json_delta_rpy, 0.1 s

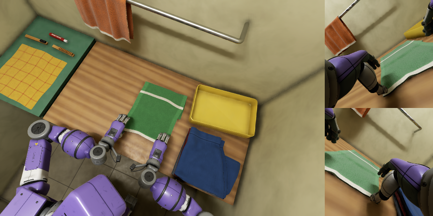R 537 -136 59, 48 0 -88, 88 1 48, 66, tips 15 6 124, 21 87 126, 4 87 125, -12 88 121. L 542 69 60, 48 0 -88, -87 -1 -48, 66, tips 15 -6 124, 21 -88 125, 4 -87 125, -13 -87 122. Base. Camera 399 -158 987, 32 9 -94, 40 -92 5

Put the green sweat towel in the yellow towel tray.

{"right": {"position": {"x": -1.0, "y": 0.1, "z": 2.3}, "rotation": {"roll": 0.2, "pitch": 0.5, "yaw": 0.0}}, "left": {"position": {"x": -1.0, "y": 0.0, "z": 2.2}, "rotation": {"roll": 0.2, "pitch": 0.5, "yaw": 0.0}, "grip": 0.70}}
